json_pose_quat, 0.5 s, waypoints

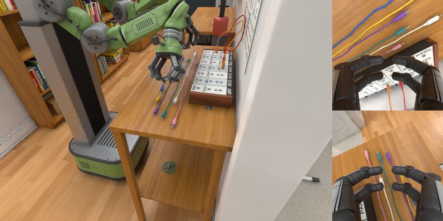R 501 -230 843, -3 -60 -80, -93 30 -19, 15, tips 19 -16 130, 18 15 130, -18 15 130, -18 -16 131. L 528 84 857, 29 -2 -96, 50 85 14, 15, tips 18 16 131, 18 -16 130, -18 -16 131, -18 16 131. Base. Camera 689 -800 1183, -25 75 -61, 96 28 -4
{"right": {"position": [0.501, -0.230, 0.843], "rotation": [0.191, 0.535, -0.784, 0.252], "gripper": 0.015, "thumb": [0.019, -0.016, 0.130], "index": [0.018, 0.015, 0.130], "middle": [-0.018, 0.015, 0.130], "ring": [-0.018, -0.016, 0.131]}, "left": {"position": [0.528, 0.084, 0.857], "rotation": [0.144, 0.268, 0.952, 0.031], "gripper": 0.015, "thumb": [0.018, 0.016, 0.131], "index": [0.018, -0.016, 0.130], "middle": [-0.018, -0.016, 0.131], "ring": [-0.018, 0.016, 0.131]}, "base": [0.000, 0.000, 0.000]}

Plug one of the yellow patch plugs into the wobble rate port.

{"right": {"position": [0.472, -0.224, 0.848], "rotation": [0.362, 0.575, -0.660, 0.319], "index": [0.018, 0.016, 0.130], "middle": [-0.018, 0.016, 0.130]}, "left": {"position": [0.489, 0.176, 0.853], "rotation": [-0.045, 0.556, 0.822, 0.111]}}
